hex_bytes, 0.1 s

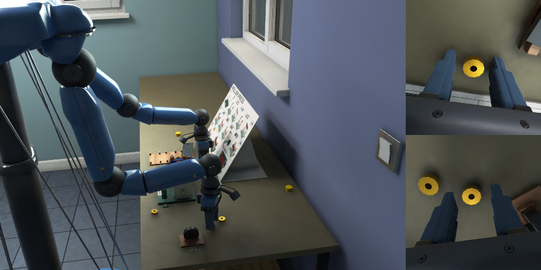R 4 834 1092, 0 100 0, -28 0 -96, 43. L -29 853 1551, 0 100 0, -17 0 99, 43. Base. Camera 868, -1 42 91, 100 3 0

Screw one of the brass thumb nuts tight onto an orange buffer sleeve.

8008008008008008008AD800800800800800800CC5800800800
